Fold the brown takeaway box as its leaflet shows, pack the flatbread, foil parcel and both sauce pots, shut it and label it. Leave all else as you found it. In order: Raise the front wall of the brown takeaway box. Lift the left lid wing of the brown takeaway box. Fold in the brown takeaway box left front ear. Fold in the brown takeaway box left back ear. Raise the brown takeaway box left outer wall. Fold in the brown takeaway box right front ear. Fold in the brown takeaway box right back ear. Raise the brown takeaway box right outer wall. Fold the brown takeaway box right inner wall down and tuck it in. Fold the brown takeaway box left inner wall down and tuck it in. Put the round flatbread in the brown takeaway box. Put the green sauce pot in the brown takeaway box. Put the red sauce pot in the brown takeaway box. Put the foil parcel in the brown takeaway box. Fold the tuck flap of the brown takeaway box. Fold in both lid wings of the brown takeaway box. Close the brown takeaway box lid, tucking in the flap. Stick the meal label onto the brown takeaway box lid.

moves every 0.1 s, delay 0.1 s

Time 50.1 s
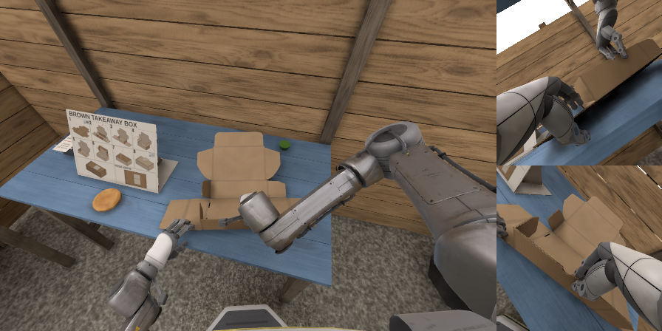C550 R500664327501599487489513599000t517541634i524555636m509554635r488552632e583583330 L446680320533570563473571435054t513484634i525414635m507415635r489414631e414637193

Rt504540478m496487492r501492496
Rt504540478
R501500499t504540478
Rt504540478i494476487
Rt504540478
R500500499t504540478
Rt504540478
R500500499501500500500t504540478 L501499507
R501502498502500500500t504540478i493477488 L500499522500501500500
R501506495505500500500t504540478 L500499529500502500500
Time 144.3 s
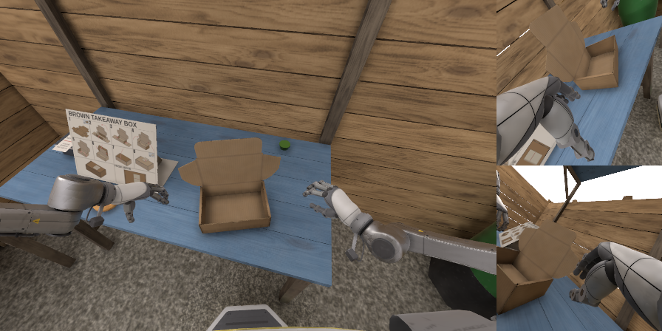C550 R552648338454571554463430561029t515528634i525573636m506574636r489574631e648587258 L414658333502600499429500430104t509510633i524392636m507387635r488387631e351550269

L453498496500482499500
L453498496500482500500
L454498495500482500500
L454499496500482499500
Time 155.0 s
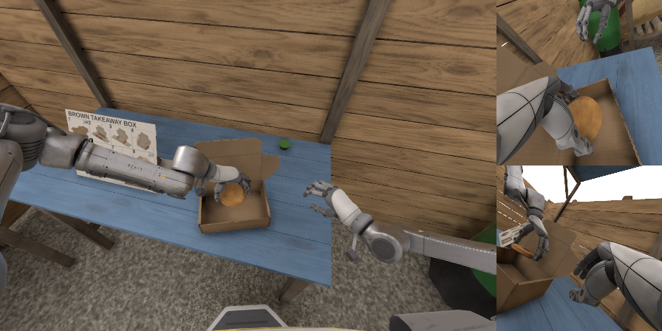C550 R552648338454571554463430561029t515528634i525573636m506574636r489574631e647587257 L486659349503600494409500459094t510503634i525394636m507391635r489394631e390562317

Lt498494501
L499506500500501500500t498494501
L499519502t498494500
L499528503500501500500t498494500
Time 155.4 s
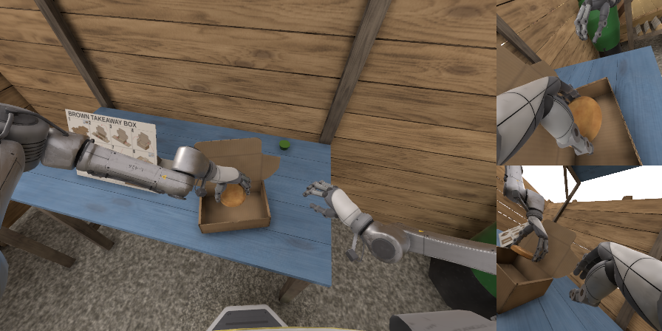C550 R552648338454571554463430561029t515528634i525573636m506574636r489574631e647587257 L486661349503600493408500460094t510502634i525394636m507391635r489394631e391563318

L499530504t498494500
L499530504t498494501
L500529502t498494501
L499527501501501500500t498494501
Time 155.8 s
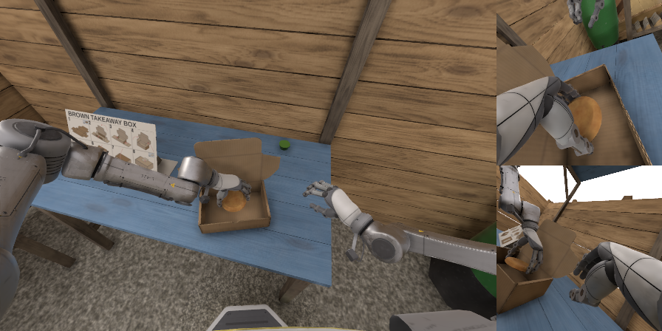C550 R552648337454571554463430561029t515528634i525573636m506574636r489574631e647587257 L486675351503600493408500461094t510502634i525394636m507391635r489394631e395572318

L499523500t498494501
L499519500t498494500
L500515499t498494500
L499510499t498495500
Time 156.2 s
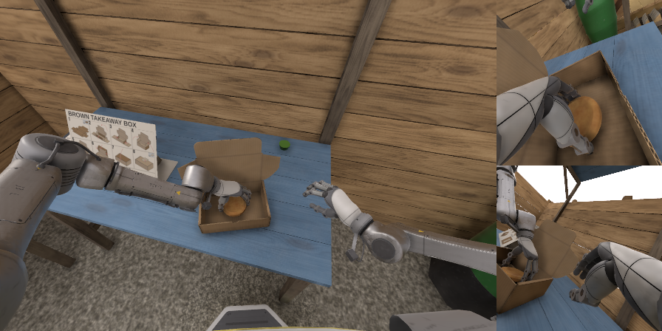C550 R552648337454571554463430561029t515528634i525573636m506574636r489574631e647587257 L486685352503600493408500462094t510502634i525394636m507391635r489394631e398580317

L499506499t498495501
L499503499t498495501m501502501
Lt498494501
Lt498493500r500502500
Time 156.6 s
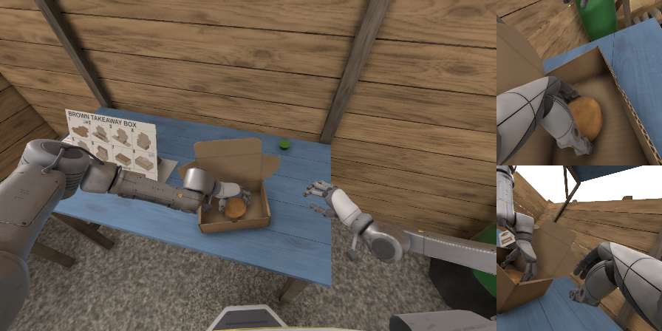C550 R552648338454571554463430561029t515528634i525573636m506574636r489574631e647587257 L486687352503600494408500462094t510503634i525395636m507391635r489394631e399583316

Lt498494500m500502500
Lt498494500
Lt500499501i500496499m500496500r499497499
hold
Li499496499m499496500r498497499
Li500496499m499496500r499497499
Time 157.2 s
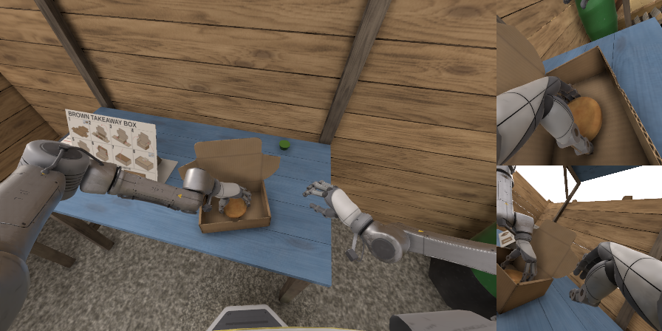C550 R552648338454571554463430561029t515528634i525573636m506574636r489574631e647587257 L486687352503600494408501462096t510502634i525392635m507389635r488392630e398584316

Lr500497499
Lt500500501m500496499r501497499
hold
Lt500502500i500499500m501496499
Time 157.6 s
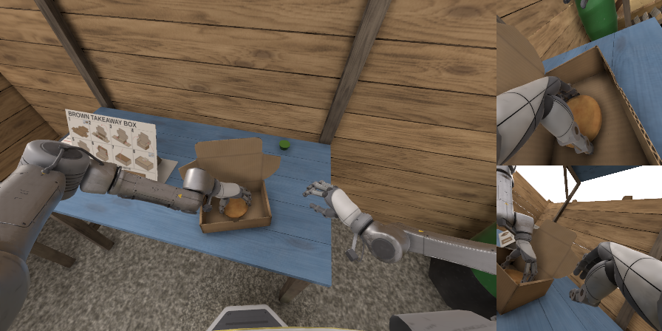C550 R552648338454571554463430561029t515528634i525573636m506574636r489574631e647587257 L486687352503600494408500462101t510503635i525388634m507385635r487388629e398584316

Lt499507498m501496499r500499500
Lt499507498
Lt499507498i500499500m500499500
Lt499507498
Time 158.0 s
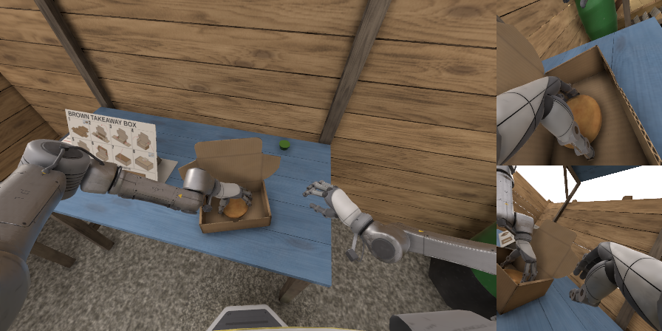C550 R552648338454571554463430561029t515528634i525573636m506574636r489574631e647587257 L486688352503600494408500462104t509509633i525386634m507381634r488387629e399583316

Li500498499r500499500
Li500497499
L499490499t500501500
L499475499i500499500
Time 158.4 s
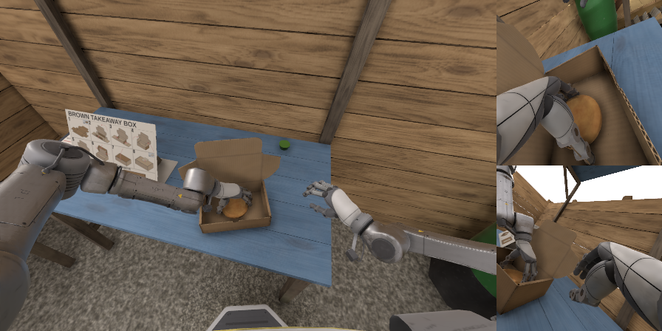C550 R552648338454571554463430561029t515528634i525573636m506574636r489574631e647587257 L486687351503600494408500462104t508515631i525383633m507381634r488386629e399583316

L500463499t500501500i500497499m499499500
L499460499
L497461498t500502499i500499499
L493464496498499499500i500499499m500499500
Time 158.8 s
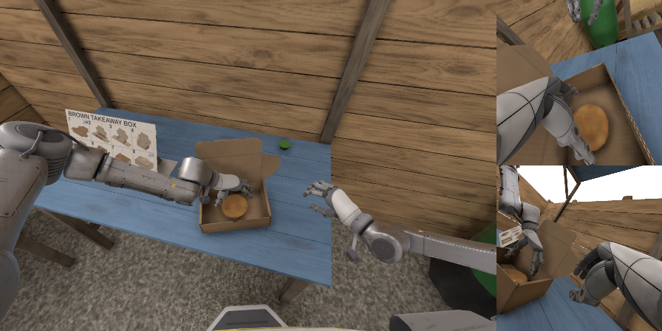C550 R552648338454571554463430561029t515528634i525573636m506574636r489574631e647587257 L486672352503600494408500462104t508516631i525380632m506380634r488386629e395573318

L485468492497497499500t500501500
L474473487496494499500t500498501i500498500m500499500
L465477482494492499500t500498501m500499500
L459481478493491499500t500499500m500499500
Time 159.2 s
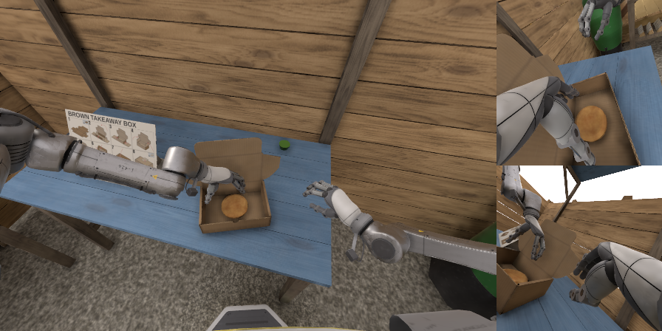C550 R552648337454571554463430561029t515528634i525573636m506574636r489574631e647587257 L478659347505599490410499456104t508516631i525383633m506379634r488386629e386562315

L456483477493491499500t500501500i500497499m500499500e470473477
L456483477493491499500i500499500m500499500
L456483477492491499500t500499500i500499500m500499500
L456483477492490499500t500501500i500498499m500499500
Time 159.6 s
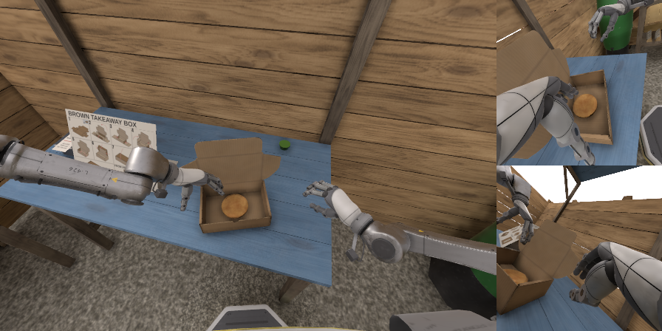C550 R552648338454571554463430561029t515528634i525573636m506574636r489574631e648587257 L459651338508598481417496444104t508516631i525380632m507378634r488386629e372551303

L457484478493491499500t500500501i500499499m500499500
L460485479493492499500t500499500i500499499m500499500
L467487482494493499500t500499500m500499500
L477491487496495500500t500501500i500498500
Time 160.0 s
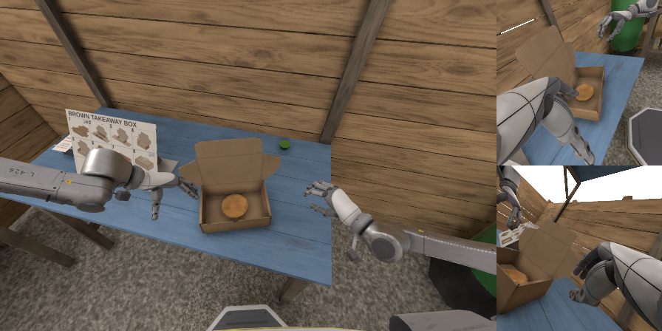C550 R552648338454571554463430561029t515528634i525573636m506574636r489574631e648587258 L442644329514595473426492434104t508516631i525383633m507377634r488386629e362538290

L486495493497497500500t500503499i500498499
L495498497t500500501
Lt500501500i500498499
Lt500499500i500499500
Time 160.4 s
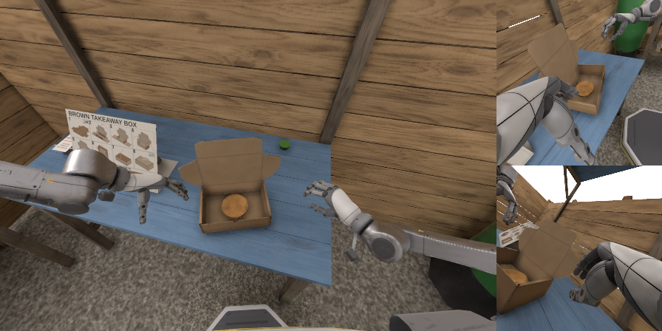C550 R552648338454571554463430561029t515528634i525573636m506574636r489574631e648587258 L437642326515594470428490431104t508516631i525381632m507376634r488386629e360531286

hold
R503499501500501499500t500498500i500502500m500502500r500502500 Lt500499500i500499500
R509500506498503499500t499494500i500506500m500506500r500506500 Lt500499501i500498499
R518501515495505499500t499491500i500509500m500509500r500509500 Lt500497501i500499499
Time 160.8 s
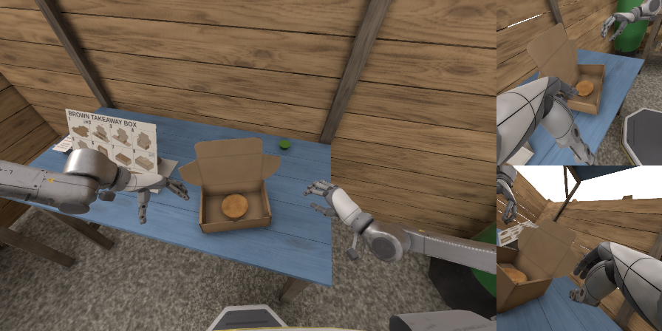C550 R553648339456571554464430562031t515527634i525574636m506575636r489575631e648586258 L437642326515594470428490431104t508516631i525380632m507376634r488386629e361531286

R529501524492507499500t498490500i500511500m500510500r500510500 Lt500498501
R536501530490509499500t498489500i500511500m500511500r500511500
R539502533489510498500t498489499i500511499m500511499r500511500 Lt500501500i500498500
R541501534489511498500t498489499i500511499m500511499r500511500 Lt500502499i500498499
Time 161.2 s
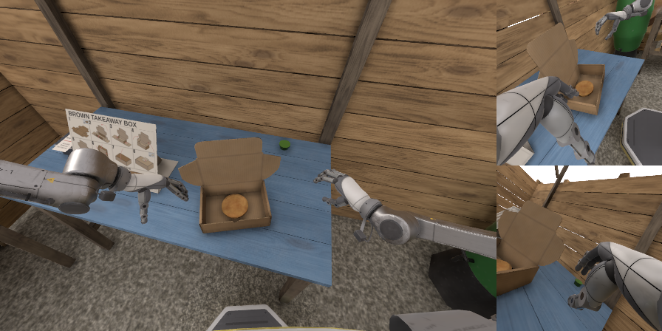C550 R564649348461578550469438572053t513517635i525586636m506586636r489586631e649582259 L437642326515594470428490431104t508514632i525383633m507376634r488386629e361531286

R541501534489511498500m500507500 Lt500503499
R542502534489511497500 Lt500502499i501498499
R542501535490511497500e499485519 Lt500499500i500499500
R542502534490512497500 Lt500499500
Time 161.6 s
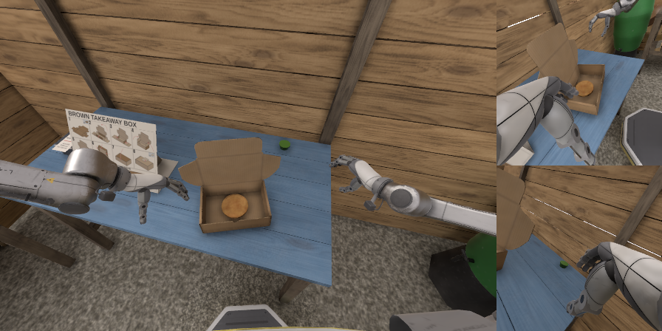C550 R585651365472588539482455587074t511506634i525596635m506596635r489597631e649577263 L437642326515594470428490431104t508516631i525381632m507376634r488386629e361531286

R542502535489512497500 Lt500499501i500499500
R542503535488511497500 Lt500498501i500498499
R542503534489511497500
R541502534490511497500 Lt500499500i500499499
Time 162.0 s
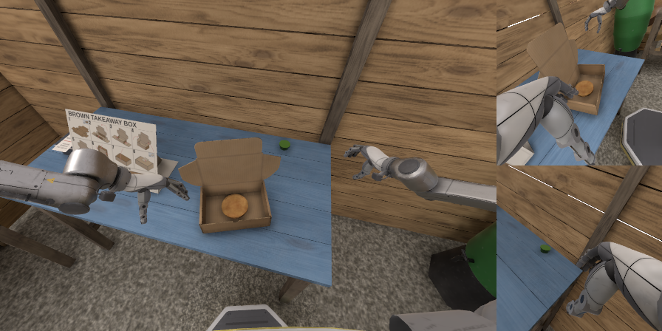C550 R603653380480594527496471596075t511506634i525597635m506597635r489597631e648569274 L437642326515594470428490431104t508514632i525380632m507376634r488386629e361531286

R539501532490510497500 Lt500502499
R533500527491509497500 Lt500501500
R524500519494507497500 Lt500499500i500498499
R513500510497504498500 Lt500499501i500498500
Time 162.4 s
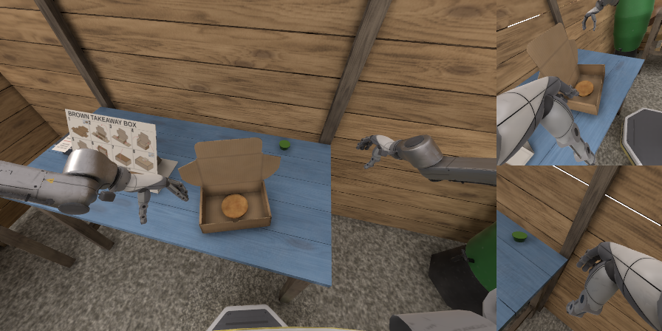C550 R619654393485598516508485598075t511506634i525597635m506597635r489597631e642560288 L437642326515594470428490431104t508515631i525383633m507376634r488386629e360531286

R505499503 Lt500501500
Lt500501500
Lt500503499i501498499
Lt500501499i501500500
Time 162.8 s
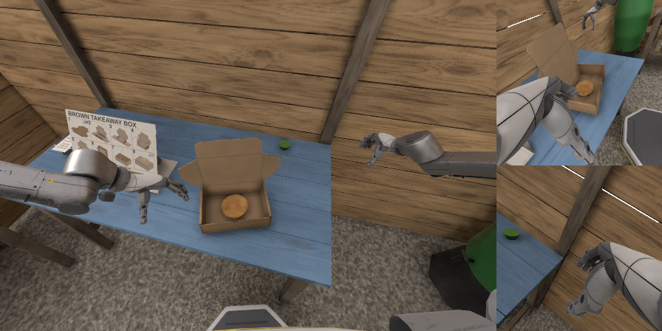C550 R621654394486598515511486599075t511506634i525597635m506597635r489597631e640558292 L437642326515594470428490431104t508515631i525382632m507376634r488386629e360531286

B502503504
Li500501501 B507513518
Lt500499500 B514525535
Lt500498501i500499500 B520536549
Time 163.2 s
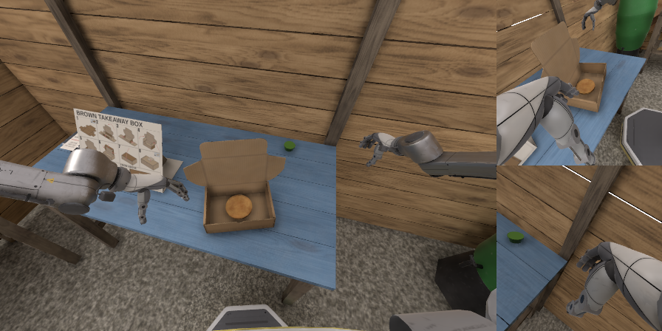C550 R620655395486598515511486598075t511506634i525597635m506597635r489597631e640558291 L435642326514594470428489431104t508516630i526381632m507376634r488386629e360531288

R492497502 Lt500497501i500498499 B523543558
Lt500497501i500499499 B523545561
Lt500499501i500499500 B521541556
Lt500499501 B517532544
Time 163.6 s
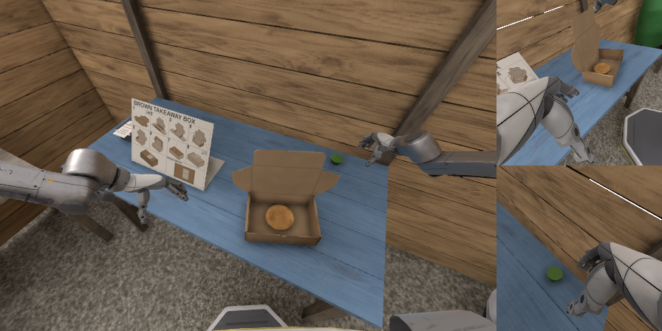C550 R621654394487598514510487599075t511506634i525597635m506597635r489597631e645558287 L437643325515594470428490431104t508513632i526383633m507376634r488386629e366530286

Lt500501500i500499499 B511520528
Lt500503499i500497499
Lt499504498i500498499
Li499500500
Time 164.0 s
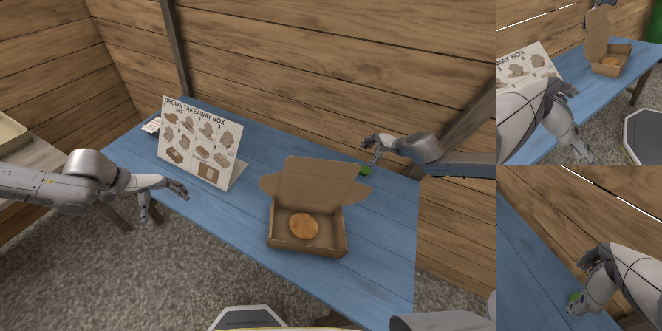C550 R623653394488598515511486599075t511506634i525597635m506597635r489597631e643558291 L438642325516594470428490431104t508514632i526381632m507376634r488386629e363531284

Lt500501500i499500500
Lt500499501i500501501
hold
Lt500499500i501498499
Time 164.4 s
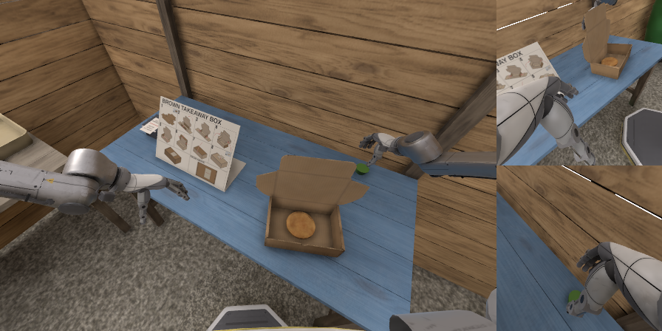C550 R621655395487598515511486599075t511506634i525597635m506597635r489597631e639558292 L436642326515594470428489431104t508516631i525379632m507376634r488386629e360531286

Lt500501500i500499500
Lt500501500
Lt500499500i500499499
R501499500 Lt500499500i500498499
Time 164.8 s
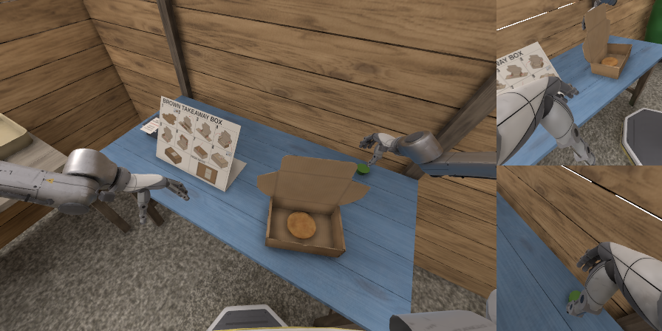C550 R621654394487598515511486599075t511506634i525597635m506597635r489597631e640558292 L437642326515594470428490431104t508516631i526380632m507376634r488386629e360531286

R505501503498502500500 Lt500501500i500499500
R511505506496504499500 Lt500503499i500501501
R518509510494506498500 Lt500499500i500500501
R523514513493508498500 Lt500499500i500499499
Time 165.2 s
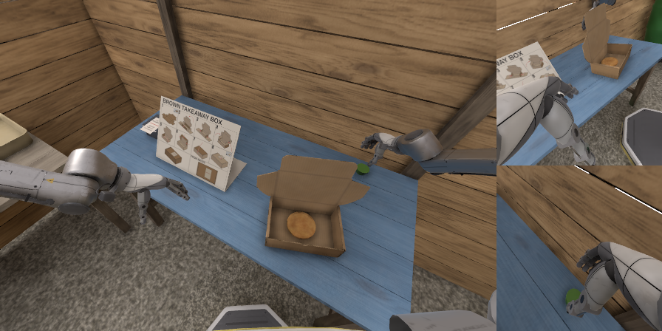C550 R625656397488599511514491598075t511506634i525597635m506597635r489597631e639558295 L437642326515594470428490431104t508517631i526379632m507376634r488386629e361531286

R520521513493509497500 Lt500498501
R514526511494509497500 Lt500498501
R505528507497506497500 Li500498500
R500527502499504497500 Lt500501500
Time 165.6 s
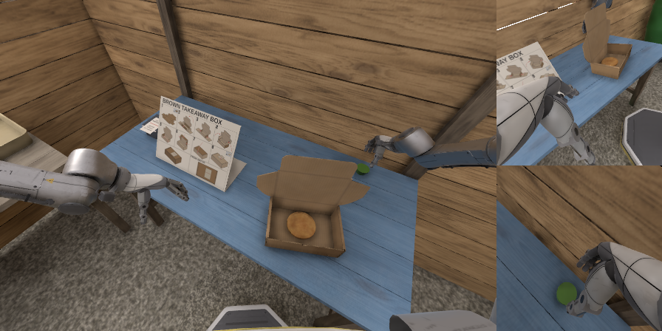C550 R633667402491600503526500596075t511506634i525597635m506597635r489597631e629561306 L437642326515594470428490431104t508514632i525382633m507376634r488386629e360531285

R499521499
R499513499 Lt500502499
R499506498 Lt500502499i500501501
R499501498500500500500 Lt500501500
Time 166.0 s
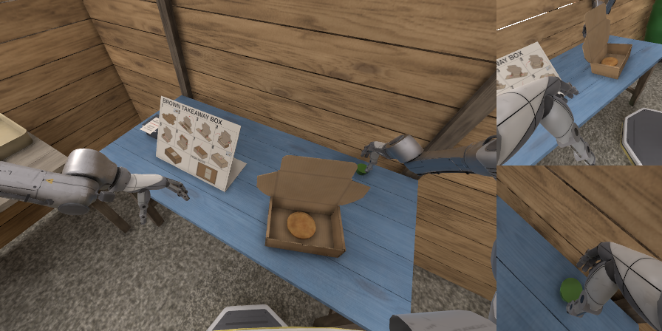C550 R633675402493600502529500596075t511506634i525597635m506597635r489597631e625569309 L437642325515594470428490431104t508515631i526380631m507376634r488386629e360531285

R500499498 Lt500498501
Lt500498501i500498499
R500501499 Lt500499500i500499499
R501511498 Lt500501499i500498499
